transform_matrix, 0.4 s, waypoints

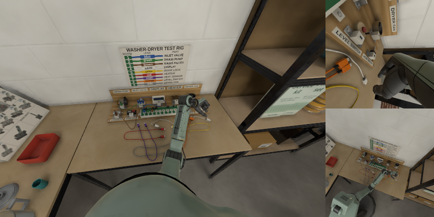R 537 -494 904, -45 -56 -69, 78 -63 0, 15, tips 19 32 149, 20 80 150, 8 52 90, -13 48 80. Base. Head -17 46. Camera 107 -24 1516, 67 -20 -72, -29 -96 0
matrix: 0.433 0.780 -0.451 0.537 0.542 -0.625 -0.561 -0.494 -0.720 -0.001 -0.694 0.904; gripper: 0.015; thumb: 0.019 0.032 0.149; index: 0.020 0.080 0.150; middle: 0.008 0.052 0.090; ring: -0.013 0.048 0.080
base: 0.000 0.000 0.000
head: -0.296 0.800

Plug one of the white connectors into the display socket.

matrix: 0.478 0.726 -0.494 0.533 0.489 -0.687 -0.537 -0.519 -0.730 0.015 -0.684 0.878; middle: 0.008 0.053 0.089; ring: -0.013 0.048 0.079
